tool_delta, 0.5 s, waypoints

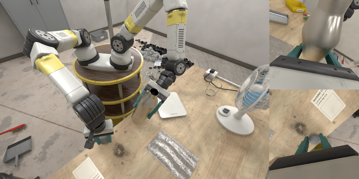R -149 583 225, -1 100 0, -98 0 -18, 41. L 32 491 329, -61 53 -59, -78 -26 57, 77. Camera 662, -1 72 69, 100 1 0

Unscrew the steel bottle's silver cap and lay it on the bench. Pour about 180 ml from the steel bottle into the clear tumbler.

R501491560500500500490 L459474424505503479490
